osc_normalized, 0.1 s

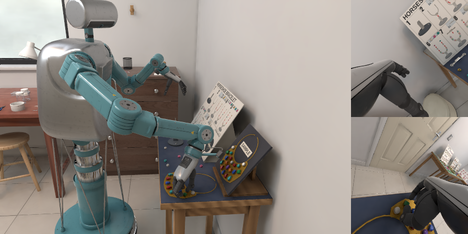R 457 -483 7, 0 0 -100, -74 -67 0, 8, tips 18 31 106, 18 65 108, 6 43 74. L 480 278 158, 0 0 -100, -100 0 0, 96, tips 15 12 123, 21 -106 124, 4 -106 125. Base. Camera 360 -1212 581, 8 93 -36, 100 -8 2

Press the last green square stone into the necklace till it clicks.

[-0.001, -0.002, 0.021, 0.000, 0.000, 0.000, 0.55, 0.001, 0.022, -0.004, 0.002, -0.025, 0.000, 0.000, 0.000, 0.000, 0.000, 0.000, 0.000, 0.000, 0.000, 0.000, -1.00, 0.000, 0.000, 0.000, 0.000, 0.000, 0.000, 0.000, 0.000, 0.000, 0.000, 0.000, 0.000]
